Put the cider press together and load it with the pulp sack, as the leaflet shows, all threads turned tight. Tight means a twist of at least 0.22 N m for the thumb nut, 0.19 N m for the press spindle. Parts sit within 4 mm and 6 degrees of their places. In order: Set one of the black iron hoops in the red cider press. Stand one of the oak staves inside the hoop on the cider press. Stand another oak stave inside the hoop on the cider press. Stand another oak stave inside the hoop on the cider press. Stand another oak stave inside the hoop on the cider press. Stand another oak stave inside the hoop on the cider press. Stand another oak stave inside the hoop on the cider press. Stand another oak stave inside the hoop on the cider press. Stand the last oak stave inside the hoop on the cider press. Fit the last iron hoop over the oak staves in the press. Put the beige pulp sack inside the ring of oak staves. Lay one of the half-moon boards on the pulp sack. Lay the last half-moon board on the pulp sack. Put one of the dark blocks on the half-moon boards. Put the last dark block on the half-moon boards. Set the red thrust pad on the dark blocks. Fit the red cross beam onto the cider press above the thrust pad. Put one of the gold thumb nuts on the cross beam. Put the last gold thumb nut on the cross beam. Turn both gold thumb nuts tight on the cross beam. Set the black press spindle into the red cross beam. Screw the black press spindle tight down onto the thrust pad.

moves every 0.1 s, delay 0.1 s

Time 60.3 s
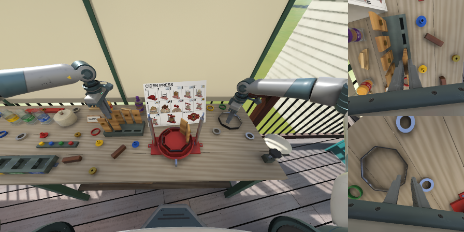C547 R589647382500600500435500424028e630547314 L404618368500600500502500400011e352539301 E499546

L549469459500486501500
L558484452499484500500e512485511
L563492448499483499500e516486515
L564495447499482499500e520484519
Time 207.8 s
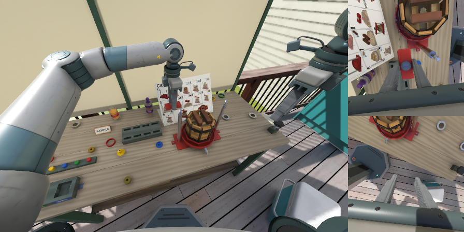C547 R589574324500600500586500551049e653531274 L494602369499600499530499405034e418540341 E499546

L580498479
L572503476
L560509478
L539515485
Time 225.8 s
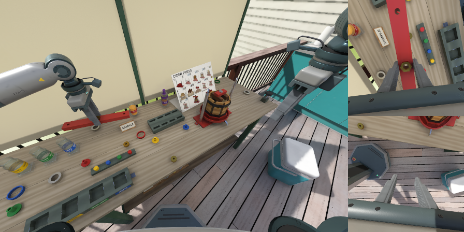C547 R589574324500600500586500551049e654531274 L406607348500600500528500404038e343553289 E499546

L584477498500506500500
L584478498500506500500
L583478498500506500500
L583478498500506499500e558485553
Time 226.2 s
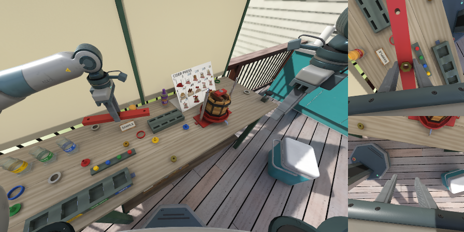C547 R589574324500600500586500551049e654531274 L429601348499600500522500402038e357550308 E499546

L583478498500506499500e562470548
L582477498500506499500e564466543
L582478497500507499500e569470540
L581478498500507499500e572476536
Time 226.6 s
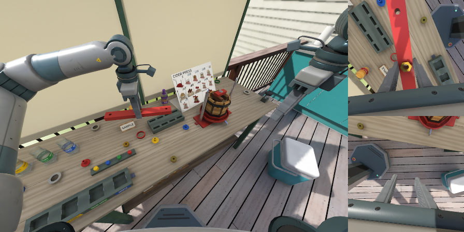C547 R589574324500600500586500551049e654531274 L459595348499600500514500401038e376543324 E499546

L581478498500506499500
L581478498501506500500
L580478497501506500500
L575479498501506499500
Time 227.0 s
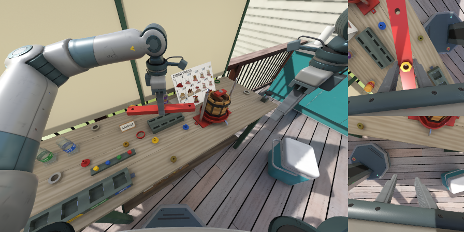C547 R589574324500600500586500551049e653531274 L485588347499600499507499400038e400535335 E499546

L566481498501505499500
L549485498500504499500
L533489498
L517492499
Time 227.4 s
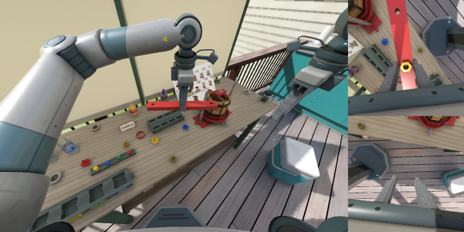C547 R589574324499600500586500551049e653531274 L506583347499600500502500400038e421531340 E499546

L507495499
hold
hold
hold
hold
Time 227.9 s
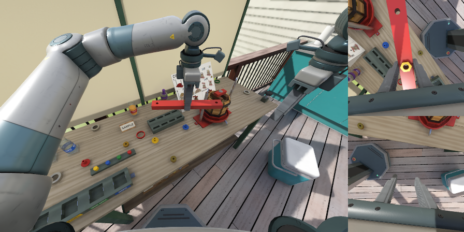C547 R589574324500600500586500551049e653531274 L509582347500600500501500400038e426530340 E499546

hold
L497498498
hold
L497498498
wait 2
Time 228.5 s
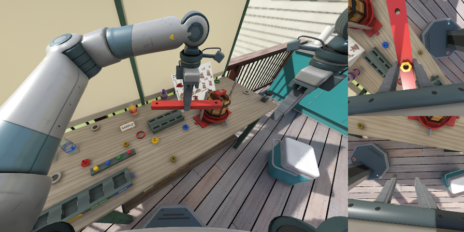C547 R589574324499600500586500551049e653531274 L509582347500600500501500400038e426530340 E499546

hold
B501498501
B502492504
B504485508
B506478512
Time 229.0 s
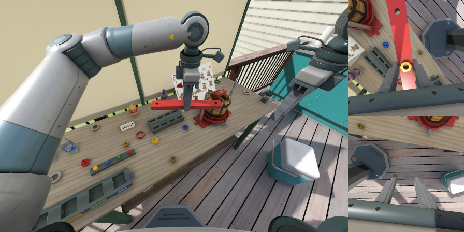C547 R589574324500600500586500551049e654531273 L509582347500600500501500400038e426530340 E499546

B508472515
B510466518
B511460521
B513455523
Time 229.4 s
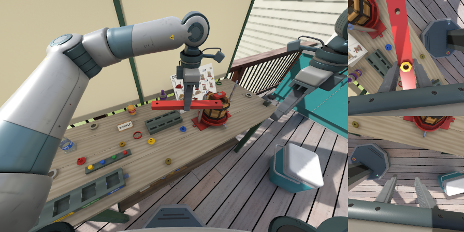C547 R589574324500600500586500551049e652531272 L509583347500600500501500400038e425530340 E499546

B514450526
L499497499 B516446529
B517441531
B519438533
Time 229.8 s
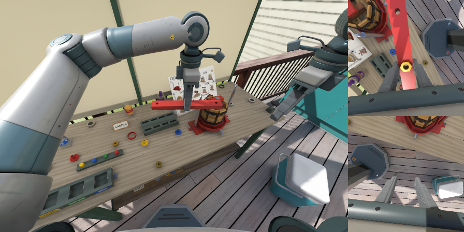C547 R589574324500600500586500551049e651531271 L509582347500600500501500400038e424530340 E499546

B520436534
B520434535
B520432536
B521431537
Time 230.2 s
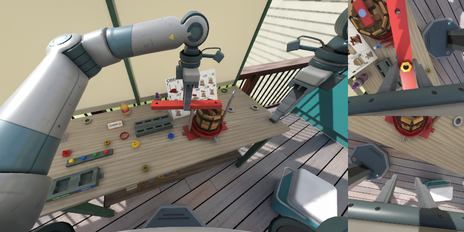C547 R589574324499600500586500551049e650531271 L509583347500600500501500400038e424530340 E499546

B521431537
B521432536
B520434535
B520435534
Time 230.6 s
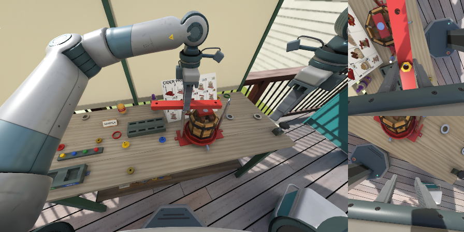C547 R589574324499600500586500551049e650531271 L509582347500600500501500400038e423530340 E499546

B519438533
B518441532
B516445529
B514449527
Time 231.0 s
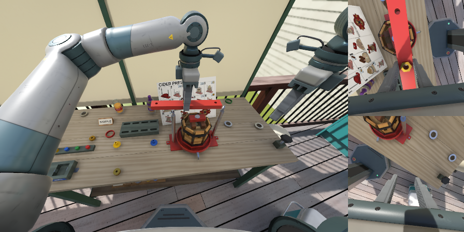C547 R589574324499600500586501551049e650531271 L508582347500600500501500400038e423530340 E499546

B513454524
B512459522
B510465519
B508471516
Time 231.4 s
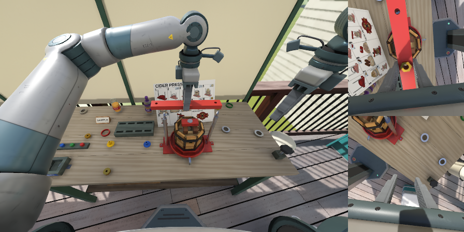C547 R589574324499600500586501551049e652531274 L508582347500600500501500400038e425530340 E499546

B506477512
B505484508
B503491504
hold
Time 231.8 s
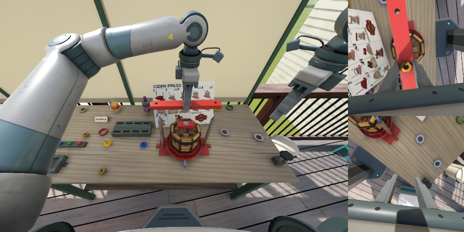C547 R588574324499600500586501551049e652531273 L508582347500600500501500400038e424530340 E499546

hold
hold
hold
hold
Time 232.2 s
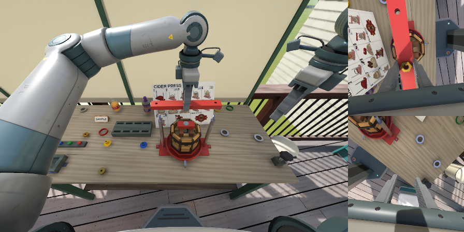C547 R589574324500600500586500551049e653531274 L509582347500600500501500400038e426530340 E499546

L503493495
L504491491500501500500e505488498
L504501489e503486497
L503515490e502495499
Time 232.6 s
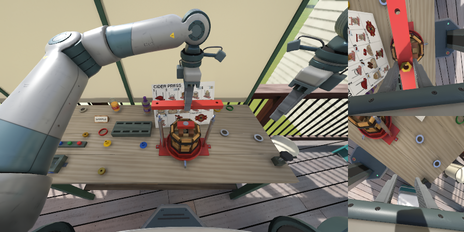C547 R589574324499600500586501551049e653531274 L510581346500600499501499400038e426529340 E499546

L501523494501501500500e501505501
L500520497e500509502
L500512499
hold
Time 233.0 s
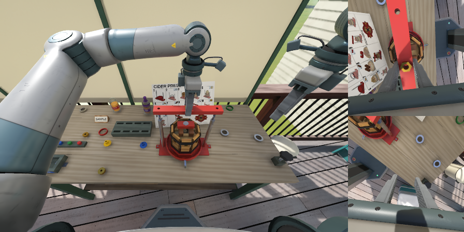C547 R589574324499600500586500551049e653531274 L511587344500600500500500400038e426528340 E499546

L499499498
hold
hold
hold
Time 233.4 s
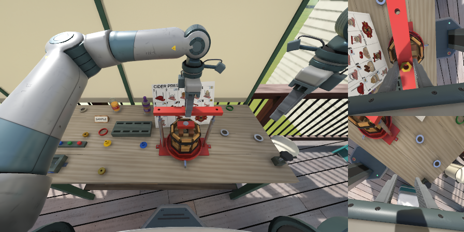C547 R589574324499600500586500551049e653531274 L511589344500600500500500400038e426529340 E499546

L499499499
L499501498
L499503498
L499504498
L499505498
L499505499
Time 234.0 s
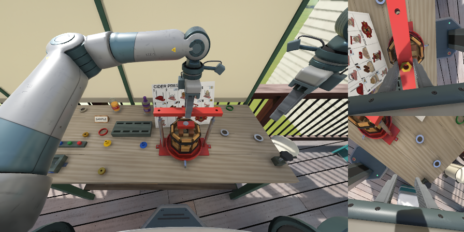C547 R589574324499600500586500551049e653531274 L511590344500600500500500400038e426530340 E499546

L499505499
L499505499
L499506499
L499505498
